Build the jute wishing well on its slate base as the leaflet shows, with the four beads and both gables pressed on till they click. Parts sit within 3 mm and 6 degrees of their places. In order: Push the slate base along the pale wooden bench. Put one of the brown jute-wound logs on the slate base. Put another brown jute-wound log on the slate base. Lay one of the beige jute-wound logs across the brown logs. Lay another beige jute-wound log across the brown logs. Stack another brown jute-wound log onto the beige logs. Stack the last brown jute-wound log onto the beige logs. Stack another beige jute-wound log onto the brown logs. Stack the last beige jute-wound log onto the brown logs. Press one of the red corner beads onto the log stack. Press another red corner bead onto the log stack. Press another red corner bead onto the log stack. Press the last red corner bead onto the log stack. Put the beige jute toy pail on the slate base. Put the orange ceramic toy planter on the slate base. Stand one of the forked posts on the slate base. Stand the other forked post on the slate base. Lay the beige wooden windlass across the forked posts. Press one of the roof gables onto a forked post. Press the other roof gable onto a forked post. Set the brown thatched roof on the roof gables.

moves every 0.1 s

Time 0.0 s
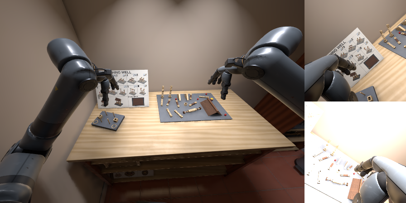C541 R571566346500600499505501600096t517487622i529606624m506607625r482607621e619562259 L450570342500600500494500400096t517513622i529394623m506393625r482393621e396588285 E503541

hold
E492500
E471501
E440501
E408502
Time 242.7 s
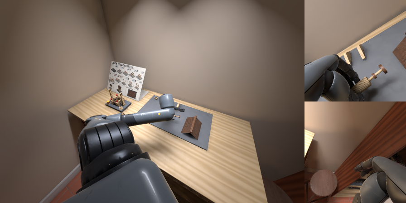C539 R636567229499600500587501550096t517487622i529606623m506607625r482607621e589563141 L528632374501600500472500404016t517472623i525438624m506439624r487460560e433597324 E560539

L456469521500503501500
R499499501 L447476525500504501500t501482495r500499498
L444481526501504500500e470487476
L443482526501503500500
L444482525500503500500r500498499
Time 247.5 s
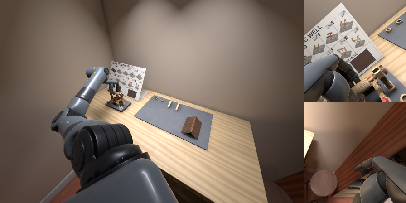C539 R636566229499600500587501550096t517487622i529606623m506607625r482607621e590563142 L424616422501600500447500415019t516473624i525438625m506438625r486457556e415581316 E560539

Lt500502500i500497500m500498500
Lt500502500i500497500m500497500
Lt500504500i500495500m500493500r500501504
Lt500502500i500495500r500503506
Lr500502507
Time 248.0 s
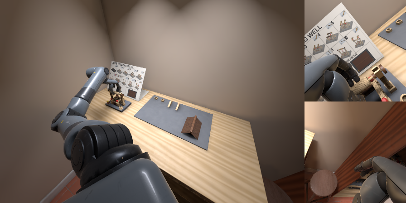C539 R636566229499600500587501550096t517487622i529606623m506607625r482607621e590563142 L424616422501600500447500415029t516477624i525432624m506431625r487458559e415581315 E560539

Lr500501506
Lr500500504
Lr500500503
hold
hold
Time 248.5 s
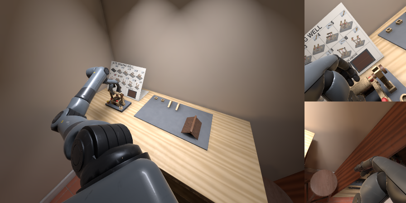C539 R636566229499600500587501550096t517487622i529606623m506607625r482607621e590563142 L424616422501600500447500415030t516477624i526430625m506430625r487460566e415581315 E560539

L500493500
L500484500
L503476500500499500500
L509473498500496499500e495490499
L527480497501488498500
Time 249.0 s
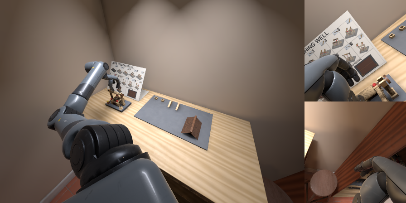C539 R636566229499600500587501550096t517487622i529606623m506607625r482607621e590563141 L427606422502600500452501412030t516477624i526430625m506430625r487460566e413578316 E560539

L546491495501481497500
L558503494501477496500
L563510494501475496500
L565514495502475496500
L565514496502475495500
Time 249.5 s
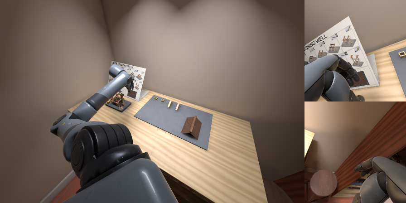C539 R636566229499600500587501550096t517487622i529606623m506607625r482607621e590563142 L456608419507600504490504401030t516477624i526430625m506430625r487460566e414585313 E560539

L565514496502475495500
L565513497503474495500
R501500501 L565514497503474495500
L565514497502474495500
L565514497502474495500
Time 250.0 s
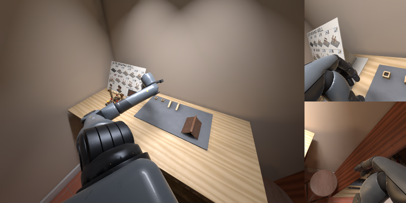C539 R636566229499600500587501550096t517487622i529606623m506607625r482607621e590563142 L495617417512598513542507410030t516477624i526430625m506430625r487460566e431593326 E560539

R500500499 L566513496502475495500
L566514496502475496500e563510526
L565514496502475496500e569508521
L561512497502477496500
L554512497502480496500
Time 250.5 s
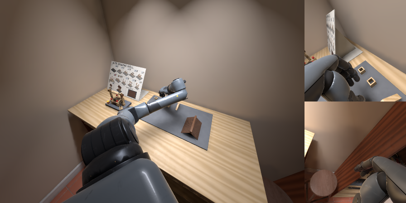C539 R636566229499600500587501550096t517487622i529606623m506607625r482607621e589563141 L529624415511597522578505438030t516477624i526430625m506430625r487460566e466598338 E560539

L537514497502487497500
L518515498501493498500
R498499501 L504510500
hold
hold
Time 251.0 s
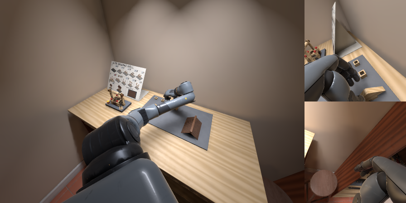C539 R636566229499600500587501550096t517487622i529606623m506607625r482607621e590563142 L536629414511596524584504446030t516477624i526430625m506430625r487460566e480600338 E560539

L500500500
hold
R500500498 L501500499
L502504502
L503510506
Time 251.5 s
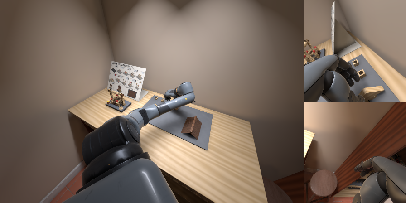C539 R636566229499600500587501550096t517487622i529606623m506607625r482607621e590563142 L537630415511596524584504446030t516477624i526430625m506430625r487460566e480600338 E560539

L504516508
L504519507500501500500
L502519504
L500516502
L500511500
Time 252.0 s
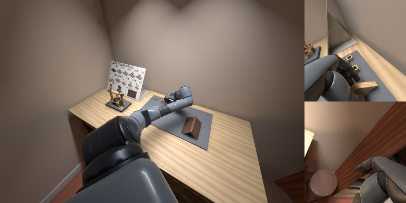C539 R636566229499600500587501550096t517487622i529606623m506607625r482607621e590563141 L538639418511596524584504446030t516477624i526430625m506430625r487460566e483601336 E560539

hold
hold
hold
Lt500495500i500504500m500506500
hold
Lt500495500i500504500m500506500
